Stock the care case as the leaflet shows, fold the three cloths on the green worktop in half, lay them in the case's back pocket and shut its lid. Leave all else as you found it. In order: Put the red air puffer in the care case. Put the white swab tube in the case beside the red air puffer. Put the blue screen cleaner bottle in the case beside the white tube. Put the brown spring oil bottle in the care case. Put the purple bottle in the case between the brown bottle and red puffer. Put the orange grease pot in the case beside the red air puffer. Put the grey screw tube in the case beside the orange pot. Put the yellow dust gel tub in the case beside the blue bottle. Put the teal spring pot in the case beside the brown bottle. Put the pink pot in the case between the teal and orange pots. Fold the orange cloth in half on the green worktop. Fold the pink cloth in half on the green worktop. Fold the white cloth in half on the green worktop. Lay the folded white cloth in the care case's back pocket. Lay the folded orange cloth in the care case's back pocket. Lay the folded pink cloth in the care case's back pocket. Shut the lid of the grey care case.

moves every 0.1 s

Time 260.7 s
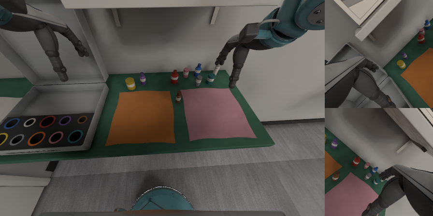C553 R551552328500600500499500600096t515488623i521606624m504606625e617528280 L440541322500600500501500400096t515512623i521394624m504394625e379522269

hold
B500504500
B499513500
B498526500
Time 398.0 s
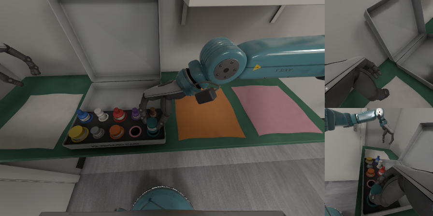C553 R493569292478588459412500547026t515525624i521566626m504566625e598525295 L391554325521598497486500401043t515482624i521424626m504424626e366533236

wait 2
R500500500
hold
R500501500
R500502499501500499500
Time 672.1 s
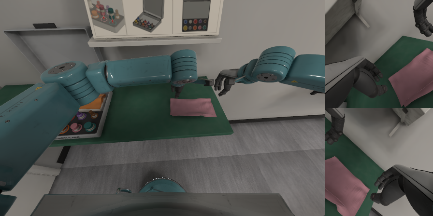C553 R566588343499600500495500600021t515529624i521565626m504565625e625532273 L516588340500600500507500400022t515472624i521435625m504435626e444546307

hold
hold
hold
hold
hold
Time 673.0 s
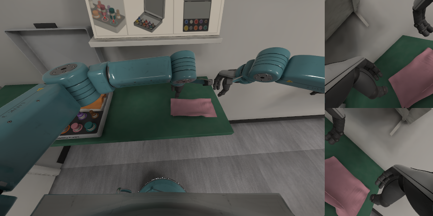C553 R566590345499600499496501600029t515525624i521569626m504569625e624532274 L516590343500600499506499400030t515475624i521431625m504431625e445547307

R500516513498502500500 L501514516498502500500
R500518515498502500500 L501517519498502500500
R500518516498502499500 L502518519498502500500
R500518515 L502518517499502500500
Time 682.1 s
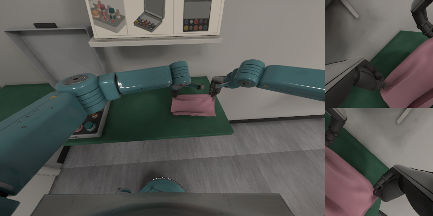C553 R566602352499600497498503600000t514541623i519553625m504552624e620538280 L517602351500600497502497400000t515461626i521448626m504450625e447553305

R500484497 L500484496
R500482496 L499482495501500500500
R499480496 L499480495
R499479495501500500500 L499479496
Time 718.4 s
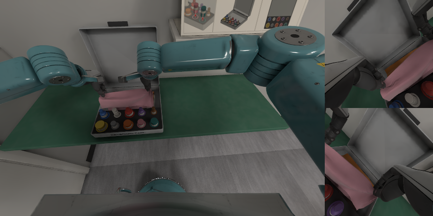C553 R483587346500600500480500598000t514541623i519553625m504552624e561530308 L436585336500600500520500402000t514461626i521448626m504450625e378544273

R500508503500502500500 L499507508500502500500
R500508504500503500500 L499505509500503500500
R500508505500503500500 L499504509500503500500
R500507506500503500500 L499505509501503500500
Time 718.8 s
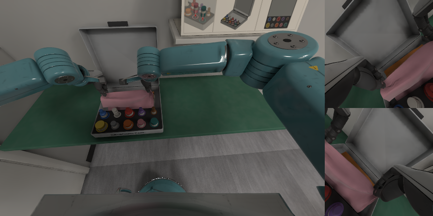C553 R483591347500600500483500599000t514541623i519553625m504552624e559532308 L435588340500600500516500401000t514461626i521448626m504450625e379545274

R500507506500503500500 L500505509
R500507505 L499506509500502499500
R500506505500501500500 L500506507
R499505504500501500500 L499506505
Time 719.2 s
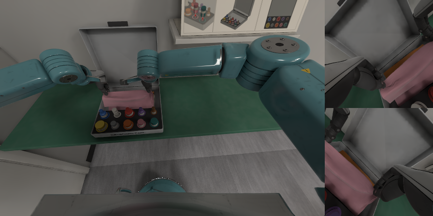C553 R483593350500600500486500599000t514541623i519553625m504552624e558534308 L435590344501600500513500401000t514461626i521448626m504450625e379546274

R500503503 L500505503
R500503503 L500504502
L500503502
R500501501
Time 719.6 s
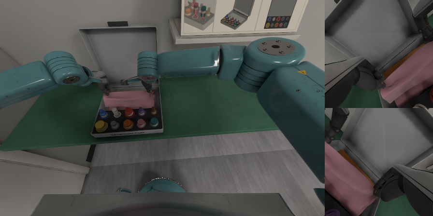C553 R483595351500600500487500599000t514541623i519553625m504552624e557534308 L435592345501600500513500401000t514461626i521448626m504450625e380547275

hold
L500500500
hold
hold
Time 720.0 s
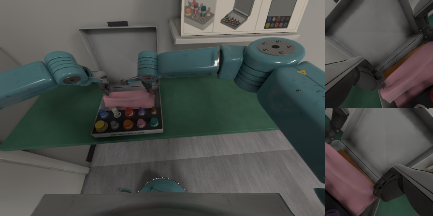C553 R483595351500600500487500599000t514541623i519553625m504552624e557535308 L435592345501600500513500401000t514461626i521448626m504450625e380547275

hold
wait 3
R500500501 L499500501
R500500501500501500500 L499500502500501501500
R500500502 L500500504
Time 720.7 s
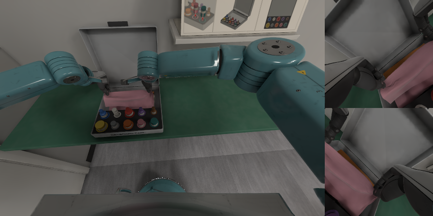C553 R483595351500600500487500599000t514541623i519553625m504552624e557535308 L435592345500600500513500401000t514461626i521448626m504450625e380547275

R500500503500501500500 L500499505500501500500
R500500505500502500500 L499498507500502500500
R499499505500502499500 L499498509500503500500
R499499506500502499500 L499499509500503500500
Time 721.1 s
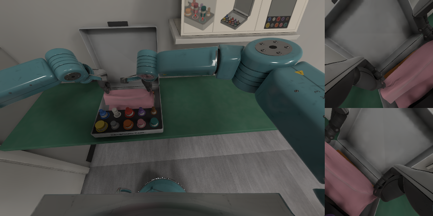C553 R483595353500600500490500599000t514541623i519553625m504552624e556535308 L434592348500600500510500400000t514461626i521448626m504450625e381547276

R499499506500502500500 L499499509500502500500
R500500505500503500500 L499498509500502500500
R500500504 L499498508
R500500504500501500500 L499499506500501500500
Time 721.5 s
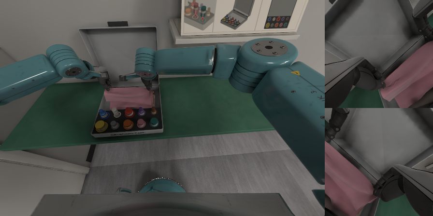C553 R483594355501600500493500600000t514541623i519553625m504552624e554535308 L434591352500600500507500400000t514461626i521448626m504450625e382547278

R500499503500501500500 L500499504501502500500
R500499502 L500499503
L499500502
R500500501 L500500501
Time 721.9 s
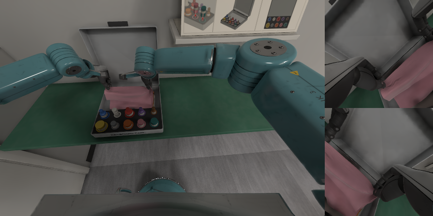C553 R483594356501600500494501600000t514541623i519553625m504552624e553535308 L434591353500600500505500400000t515461626i521448626m504450625e382547278

hold
hold
hold
hold
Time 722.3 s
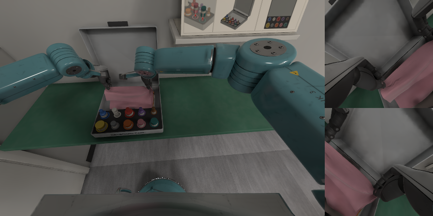C553 R483594356501600500494500600000t514541623i519553625m504552624e553535308 L434591353500600500505500400000t515461626i521448626m504450625e382547278

hold
L500501500
R500501499 L500502500
R500501498 L500503499499499500500
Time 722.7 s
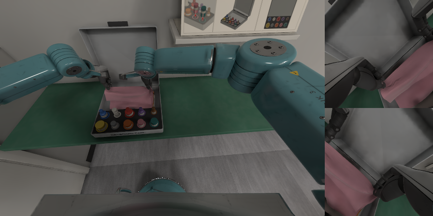C553 R483594356501600500494500600000t514541623i519553625m504552624e553535308 L434591353500600501505501400000t515461626i521448626m504450625e382547278

R500501498501499501500 L500504497
R500502498 L500506496
R500503496500498500500 L500507496500499500500e498499498
R500503496500498500500 L500507495500498500500
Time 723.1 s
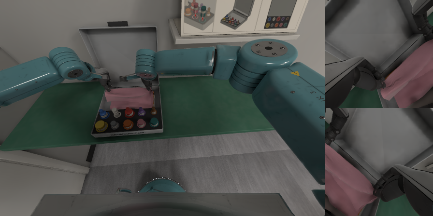C553 R483595355500600500492500600000t514541623i519553625m504552624e554535308 L434593352500600500507500400000t514461626i521448626m504450625e382547277

R500504497500498500500 L501507494500498500500
R500505499500498500500 L501507493500498500500
R500505501 L500507493500498500500
R500505502 L500507497
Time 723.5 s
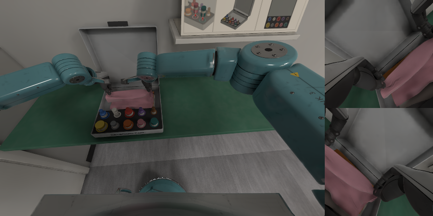C553 R483597354500600501490499599000t514541623i519553625m504552624e555536308 L434596349500600500510500400000t514461626i521448626m504450625e381548276

R500504502 L500507501500499500500
R500503502 L500506503
R500502502 L500504503
L500503503
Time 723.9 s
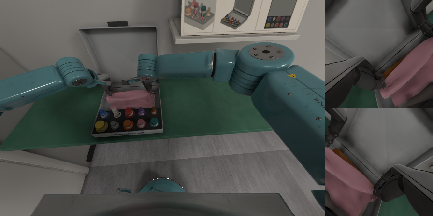C553 R483598355500600501490499599000t514541623i519553625m504552624e554537308 L434599350500600500511500401000t514461626i521448626m504450625e381549277

R500501500
R500501500 L500501501
hold
hold
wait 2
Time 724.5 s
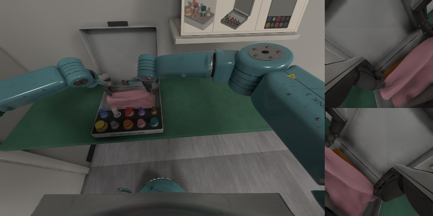C553 R483599355500600501490499599000t514541623i519553625m504552624e554537308 L434599351500600500511500401000t514461626i521448626m504450625e382549277

R500499500 L500499500500501500500
R500499500500501500500 L500497500
R500498500 L500495500
R500496500 L500494500
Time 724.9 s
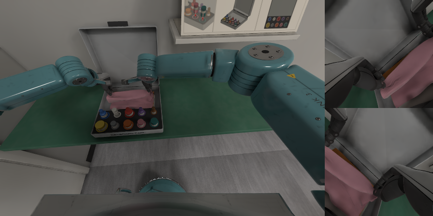C553 R483598355500600501491499600000t514541623i519553625m504552624e554537308 L434598351500600500510500400000t514461626i521448626m504450625e382549277

R500495499 L500492500
R500494499499501500500 L500490499500501500500
R500493499 L500489500
R500493499 L499488500500501500500
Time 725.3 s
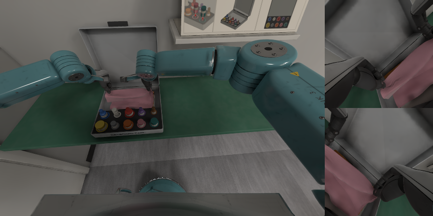C553 R483595355500600500492500600000t514541623i519553625m504552624e554535308 L434594351500600500509500400000t514461626i521448626m504450625e381548277

R500493498 L500489500
R500493497 L500489499500501500500
R500494497 L501490497
R501495496 L500492494500499500500
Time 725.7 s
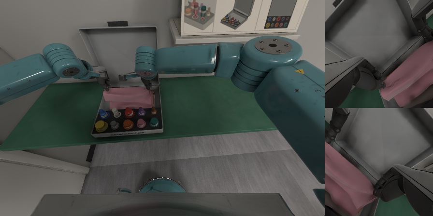C553 R483593354500600500492500600000t514541623i519553625m504552624e555534308 L434589350500600500508500400000t514461626i521448626m504450625e381546277

R501497496500499500500 L500496493500498500500
R500499496500498500500 L501499492500498500500
R500500496500498499500 L501500493499498500500
R500500497500498499500 L500500494
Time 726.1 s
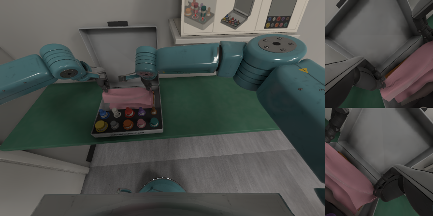C553 R483592352500600500489500599000t514541623i519553625m504552624e556533308 L435588346500600500511500401000t514461626i521448626m504450625e380546276

L500500496500499500500
R500500499 L500501498
hold
hold
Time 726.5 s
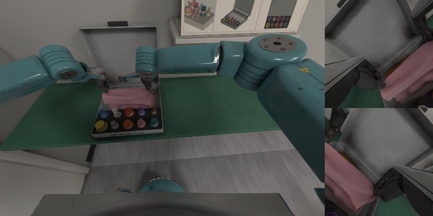C553 R483592352500600500488500599000t514541623i519553625m504552624e556533308 L435589346500600500512500401000t514461626i521448626m504450625e380546275

hold
hold
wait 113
R500501500 L500500499
R500501499 L500501499
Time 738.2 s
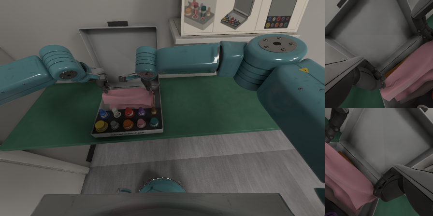C553 R483592352500600500488500599000t514541623i519553625m504552624e556533308 L435589345500600500511500401000t514461626i521448626m504450625e380546275

R501502499500499501500 L500503498500499500500
R501503499 L500504498
R501504499500499500500 L501506498500499500500
R500504500500499500500 L500507498500499500500
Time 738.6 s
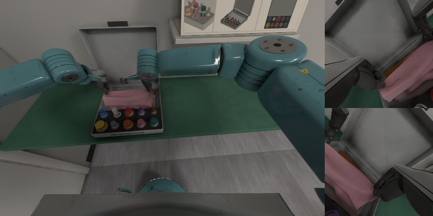C553 R483594351500600500487500599000t514541623i519553625m504552624e557534308 L435591345500600500513500401000t514461626i521448626m504450625e380546275

R500505501 L500508499500499500500
R500506503 L500509501
R500506504 L500509504e502500502
R500506505 L499508505
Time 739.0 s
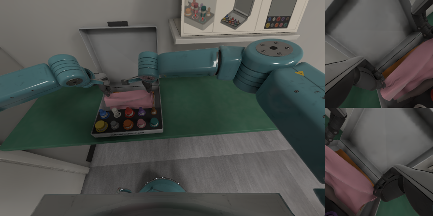C553 R483596352500600500487500599000t514541623i519553625m504552624e557535308 L435595346500600500514500401000t514461626i521448626m504450625e380548275

R499506505 L500507506
R499506505 L500508506
R500505506501500500500 L500507507501500500500
R500505506502501500500 L499506507502501500500
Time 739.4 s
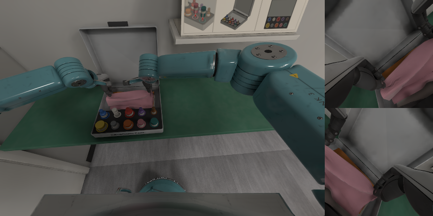C553 R483599355500600500487499599000t514541623i519553625m504552624e556537308 L435598348500600501513501401000t514461626i521448626m504450625e381549276

R499505505 L499506507
R499505505502502500500 L499505508501502500500
R500505506 L499505508502502501500
R500505505502502501500 L499505508502502501500
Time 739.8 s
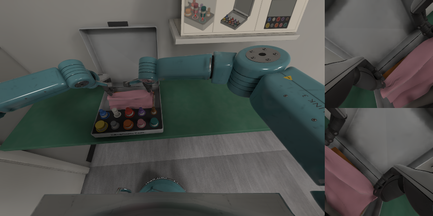C553 R483601357499600503489497599000t514541623i519553625m504552624e554538308 L434600352499600503511503401000t514461626i521448626m504450625e382550277

R500504504 L500504508502501500500
R500503504501501500500 L500503507502501500500
R500502504501501500500 L500503505
R500502502501501500500 L499503504501501500500
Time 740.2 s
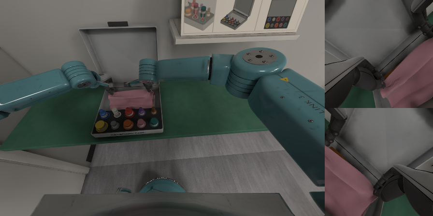C553 R483602359499600505491495600000t514541623i519553625m504552624e553539308 L434602355499600505509505401000t514461626i521448626m504450625e383551278

R500502501 L499502503
R500501501 L500501502
hold
hold
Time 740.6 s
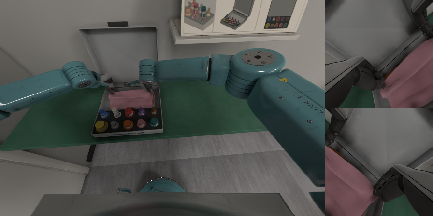C553 R482603359499600505491495600000t514541623i519553625m504552624e553540308 L434602355499600505509505401000t514461626i521448626m504450625e383551278

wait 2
R500501501 L499500501
R500501501500501500500 L499501502500501500500
R499501502501501500500 L500501503
R499502502501501500500 L500502504501501500500
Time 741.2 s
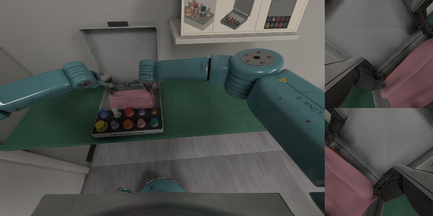C553 R482603360499600505492494600000t514541623i519553625m504552624e552540308 L434602356499600505508505400000t514461626i521448626m504450625e383551278

R500503503501501500500 L499502506501502500500
R500503504501502500500 L499502507501502500500
R499503505502502500500 L499502508502502500500
R499503506502502500500e496509499 L499503509502502500500
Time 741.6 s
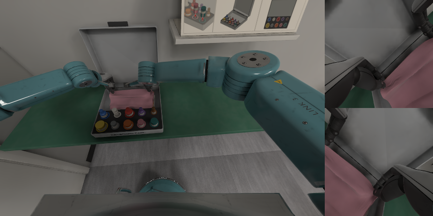C553 R482604362499600507495493600000t514541623i519553625m504552624e551541308 L433603359500600507505507400000t515461626i521448626m504450625e383552278

R499504506502502500500e496512499 L499504509501502500500
R500505506502503499500e495511498 L500504509501502500500
R499505504e495510498 L500504508502502500500
R499504503501502500500e497509498 L499504506502502500500
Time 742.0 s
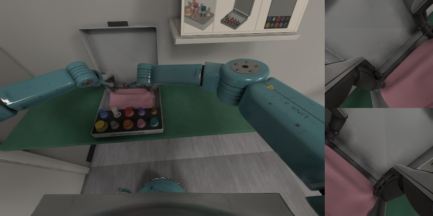C553 R482606364500600509498491600000t514541623i519553625m504552624e549546307 L433605363500600509502509400000t515461626i521448626m504450625e385553279

R499503503e499508498 L499504505501502500500
R500503503501501500500e499507499 L500503505
R500503502501501500500e499505499 L500502503500501500500
L500501502
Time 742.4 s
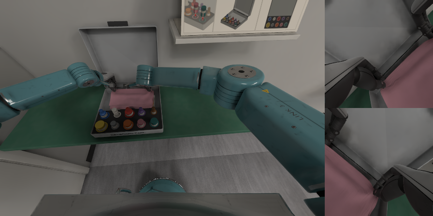C553 R482607365500599511500489599000t514541623i519553625m504552624e548548306 L433606365500599510500510401000t515461626i521448626m504450625e385553280

hold
hold
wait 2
Rt503513495i501490496m500498499 L500499499t502478491i499514494m500504497
R500499499t502501499i501501499m500506501 L500499499501500500500t501492496i500502498m500496499
